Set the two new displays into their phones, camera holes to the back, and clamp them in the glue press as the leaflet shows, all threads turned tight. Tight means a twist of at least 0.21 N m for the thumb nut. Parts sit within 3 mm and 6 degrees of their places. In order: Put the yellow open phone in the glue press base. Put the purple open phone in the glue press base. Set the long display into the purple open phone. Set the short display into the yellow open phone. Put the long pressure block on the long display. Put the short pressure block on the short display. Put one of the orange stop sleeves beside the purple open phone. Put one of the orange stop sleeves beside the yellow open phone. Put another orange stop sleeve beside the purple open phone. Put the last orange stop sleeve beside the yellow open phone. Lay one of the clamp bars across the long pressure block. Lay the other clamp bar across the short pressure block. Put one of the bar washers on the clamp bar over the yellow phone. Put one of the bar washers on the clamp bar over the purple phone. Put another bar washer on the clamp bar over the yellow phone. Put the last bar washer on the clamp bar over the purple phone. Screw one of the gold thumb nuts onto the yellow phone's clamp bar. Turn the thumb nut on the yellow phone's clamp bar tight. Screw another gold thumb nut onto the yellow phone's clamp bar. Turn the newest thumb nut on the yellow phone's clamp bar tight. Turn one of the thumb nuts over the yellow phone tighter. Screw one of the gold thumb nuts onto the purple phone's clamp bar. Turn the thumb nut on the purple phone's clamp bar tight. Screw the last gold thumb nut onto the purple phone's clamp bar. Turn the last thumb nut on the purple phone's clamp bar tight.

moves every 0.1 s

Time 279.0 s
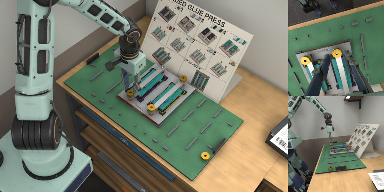C552 R495763462501600501422500562039e443630430

R518496484499477500500
R526498476499465500500
R532500470500456500500
R537500466500450500500
R538500465500448501500
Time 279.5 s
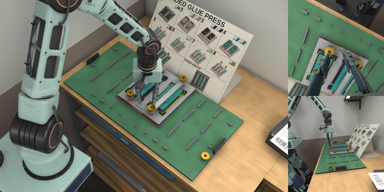C552 R512762447500600501400500491039e457627422

R538500466500447500500
R538500465500447500500
R538500464500447500500
R538500464500447500500
R537500465499447499500
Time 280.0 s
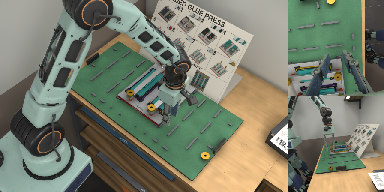C552 R530762430499600501445500417039e475627409

R538500464499447499500
R537500465500448500500
R538502464500447500500
R537505465500448499500
R533512469500453499500
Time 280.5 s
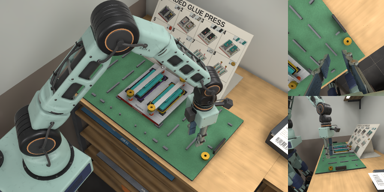C552 R552764409500600500548501412039e491632395

R529518474500460499500
R521518481500471500500
R512513488500482500500
R505506495500492499500
hold
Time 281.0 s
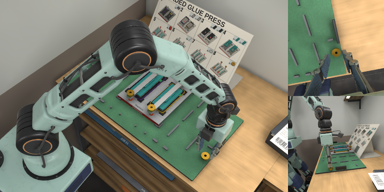C552 R560771401499600500578501438039e501639387

hold
R501505500
R501511500
R500514500
R500514500
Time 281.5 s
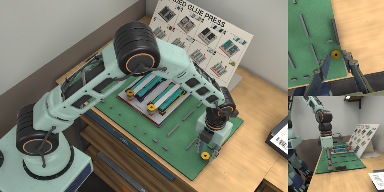C552 R560775401499600500578501437039e502641388

R500511500
R500507500
R500504500
hold
hold
hold
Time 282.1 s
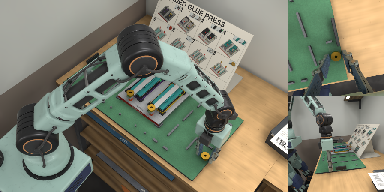C552 R561778401500600500578500437039e504643388

R500499500500500499481
hold
hold
hold
hold
hold
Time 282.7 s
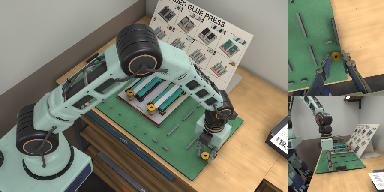C552 R561778401501600500578500437029e504642388

R500494500
R500483500
R499472503500497501500
R497465508500492501500
R494471517500483500500
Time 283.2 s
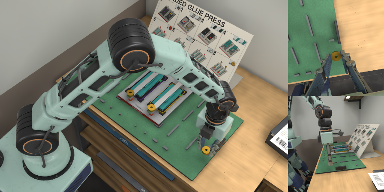C552 R560769402500600500580500440029e498637387

R490486529500472500500
R487497538499463500500
R484500546499457500500
R482500549500453500500
R482500550501452500500
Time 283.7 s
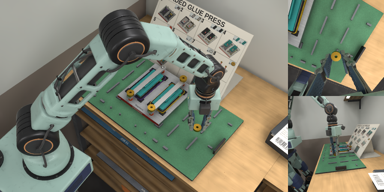C552 R552763424500600499600500510029e496635391

R483500550501452500500
R483500550500452500500
R483500550500452500500
R482500549501452500500
R482500550501452500500
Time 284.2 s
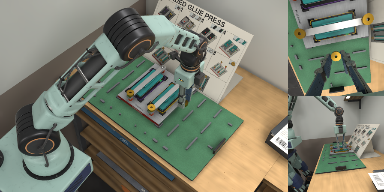C552 R543763451500600500552501585029e499640398

R482500550500452500500
R482500550500452500500
R482500550501452500500
R482500549501452500500
R483500549500452500500
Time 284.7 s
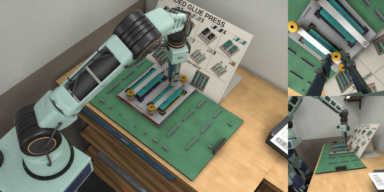C552 R533763479499600499463500593028e503650409

R484501546500455500500
R486502541501460500500
R489501532501468500500
R492501521501479500500
R496501511501489500500
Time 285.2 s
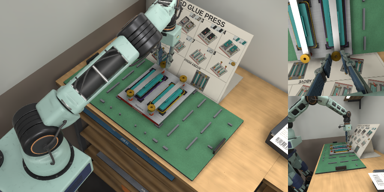C552 R526764498499600499413500550028e504661421

R499500504
R499499501500499500500
hold
R500500500
R500502499
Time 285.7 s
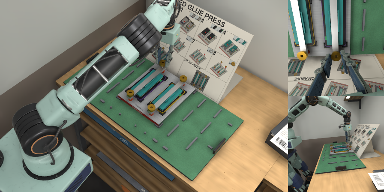C552 R525764499499600499411500546028e504662421

R499504499
R499505499
R500505500
R500504500
R500502500500499500500
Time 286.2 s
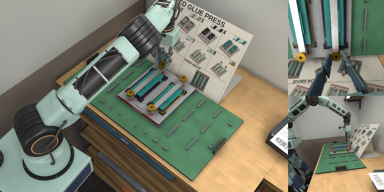C552 R525766499499600499411500547027e504662422

hold
R500502500500500500492
hold
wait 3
R500502500500524500500
R500502500500548500500e494495504
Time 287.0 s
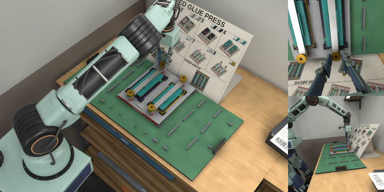C552 R525766499499600499419500558027e503662422

R500502500500557500500
R500502500500557500500
R500502500500557500500
R500502500500558500500
R500502500500558500500
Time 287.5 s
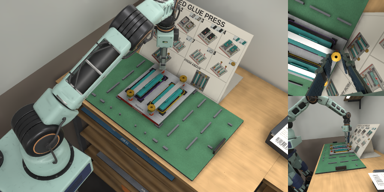C552 R525766499499600500513500599027e498657426

R499502500499558500500
R499503499499558500500
R499503499499558500500
R499503499499558500500
R499503499499558500500
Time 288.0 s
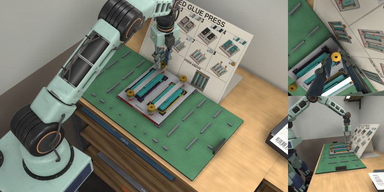C552 R526766499500600500594500534027e491654431

R498503499499558500500
R498503498499557500500
R497503498499557500500
R497503498499557500500
R497503498499558500500
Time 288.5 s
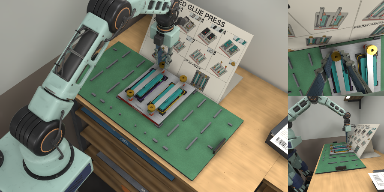C552 R526766499501600500574499433027e483653436

R496504498499558500500
R496504499499558500500
R496504499499557501500
R496504499500557501500
R495504499500558500500
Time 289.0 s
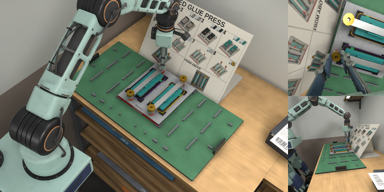C552 R526766499500600500475500403027e476654441

R495504499499558500500
R495504499499557501500
R495504500499558501500
R495504500499558501500
R496505500499557500500
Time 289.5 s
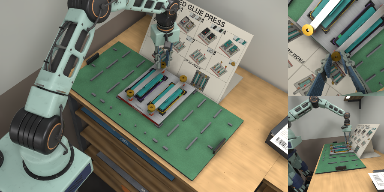C552 R526766499500600499402500478027e469656447

R496505500499557500500
R496505500500557500500
R496505499500554500500
R496505500499534501500
hold
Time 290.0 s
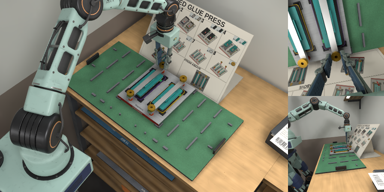C552 R526766499500600500424500565027e464659451

hold
hold
hold
R500500500500500500500
hold
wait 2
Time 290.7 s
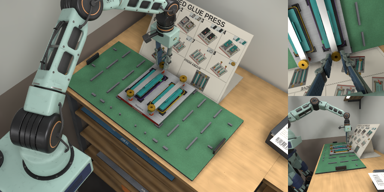C552 R526766499500600500425500566027e464659451

R498503500499475501510
R497504500499450501500
R497504500500442501500
R500501499501440501500
R500499500501440501500
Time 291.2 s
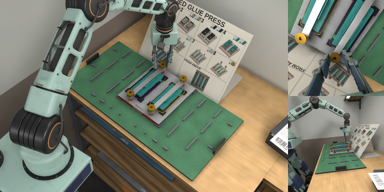C552 R525767499500600499402499480037e468657448

R500499501500441501500
R500500500500441501500
R500500500500441501500
R501500500500441501500
R501500501501441501500
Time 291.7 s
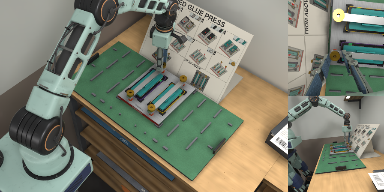C552 R525767499500600498476498403037e475655443

R501499500501441501500
R500499500500440500500
R500500500500440500500
R500500500500441501500
R501500500500441501500
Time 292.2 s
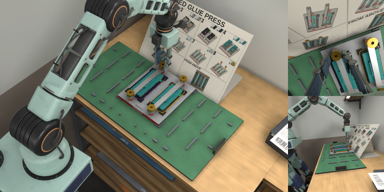C552 R525767499500600499577499437037e482653437

R500500500500441500500
R500500500500442500500
R500499500500442501500
R501500500500441501500
R501500500500440500500
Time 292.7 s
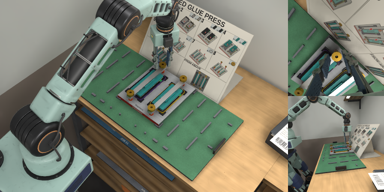C552 R525767499500600499591501543037e490655432

R500500500500441500500
R500500500500442500500
R500500500500441501500
R500500500500441501500
R501500500500441500500
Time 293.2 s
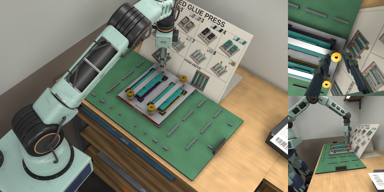C552 R525767499499600499502501600037e497657427

R501500500500441500500
R500500500500440500500
R500500500500445501500e514510489
R500500499500466501500
R501500500501488500500
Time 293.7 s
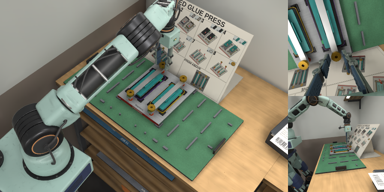C552 R525767499499600499425500566037e503662422

hold
hold
R500501500500501500483
R500501500500505500500
R499500500500526500500
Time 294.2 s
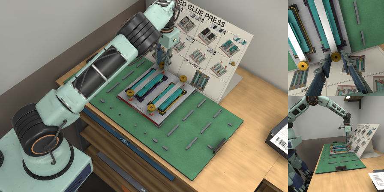C552 R525767499500600499426500568032e503661422

R500500500500548500500
R499500500500557500500
R499500500500559500500
R499500500499559500500
R499500500499559500500
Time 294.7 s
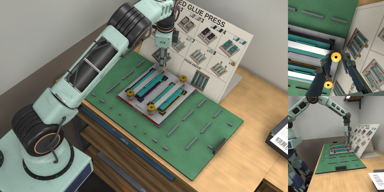C552 R525767499499600500531501595029e497657427

R499500500500559500500
R499500499500558500500
R499500499499559500500
R498500499499559500500
R498501499499559500500
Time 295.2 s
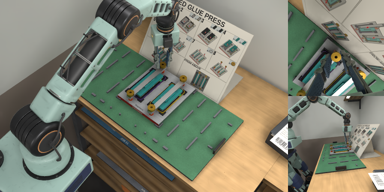C552 R526767499500600500599500514029e490654432

R498501499499560500500
R498501499499559500500
R497501499499558500500
R497501499500559500500
R497501499500559500500
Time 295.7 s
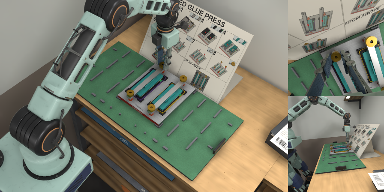C552 R526767499500600500556500417029e482653437

R497501499499559500500
R496501499499559500500
R496502499499559500500
R496502499499559501500
R496502499499559501500
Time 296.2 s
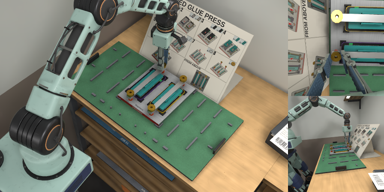C552 R526767499500600499449500414029e475655443

R496502499499559500500
R496502499499558500500
R496502499499558500500
R496502499499559500500
R496503499499559500500
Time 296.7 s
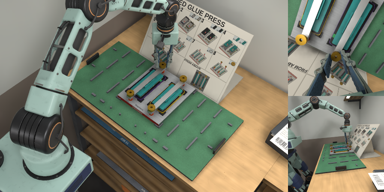C552 R526767499500600499400500509029e468658448

R496503499499559500500
R496503498499555500500
R496503499499533500500
R496503499499511500500
R496503499499502501500
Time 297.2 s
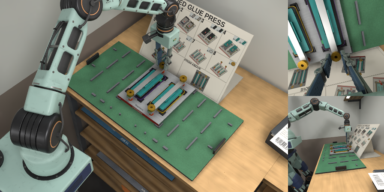C552 R526767499500600500426500567029e463660451

hold
hold
R500500500500500500500
hold
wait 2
R498501499499474501510
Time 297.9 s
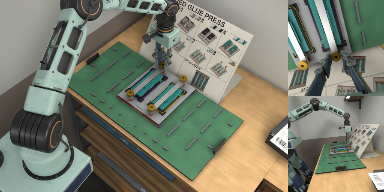C552 R526767499500600500423501564029e463660451

R496502499499449501508
R497502499500441501500
R499500500500440501500
R501499500500440501500
R500500501500440501500
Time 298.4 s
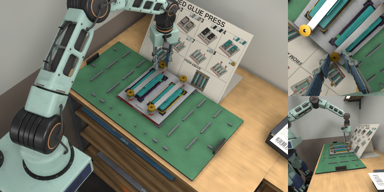C552 R525767499500600499409499459037e469657447

R500500500500442501500
R500500500500441501500
R500499500501441501500
R501500500501442501500
R501500500500441501500
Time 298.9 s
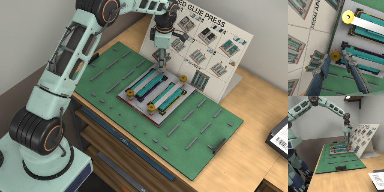C552 R525767499500600499497499400037e476654442

R500500500500440500500
R500499500500441500500
R500499500500442501500
R501500500500442501500
R501500500500441500500
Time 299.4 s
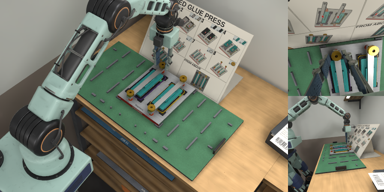C552 R525767499500600499589500454037e484654436

R500500500500441500500
R500500500500441501500
R501500500500441501500
R501500500500441500500
R500500500500441500500
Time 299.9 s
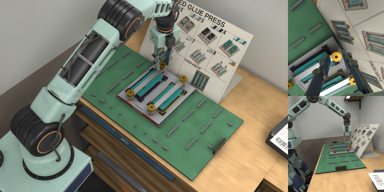C552 R525767499500600499586500552037e491655431

R499500500500442500500
R500500500500442500500
R500500500500441501500
R501500500500441501500
R501500500500441500500
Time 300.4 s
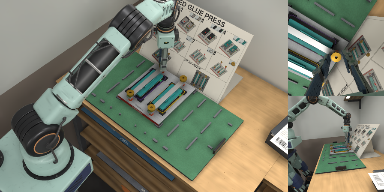C552 R525767499499600499480501598037e498658426

R500500500500441500500
R500500500500445500500
R501500500500466500500
R500500500500488500500
hold
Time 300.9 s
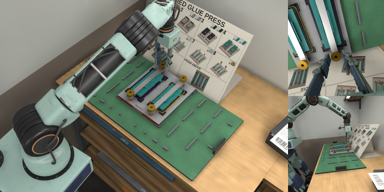C552 R525767499500600499425501566037e502661423

hold
R500500500500501500483
R500500500500505500500
R500500500500526500500
R499500500501547500500
R499500500501557500500
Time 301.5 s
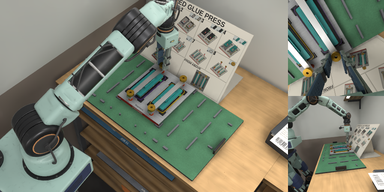C552 R525767499500600499455501589027e500659425

R499500500500559500492e491495507
R499500500499559500500
R499501500500559500500
R499501500500559500500
R499501499500559500500
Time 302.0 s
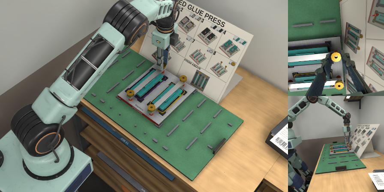C552 R525767499500600500561500579027e494656429

R499501499499558500500
R498501499499559500500
R498501499499559500500
R498501499500559500500
R498501499500559500500
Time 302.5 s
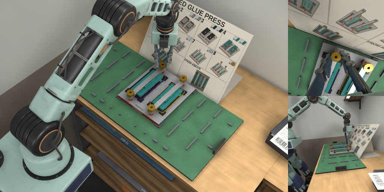C552 R526767499500600500598500480027e486654434

R497501499499559500500
R497502499499558500500
R497502499499558500500
R497502499499559500500
R496502499500559500500
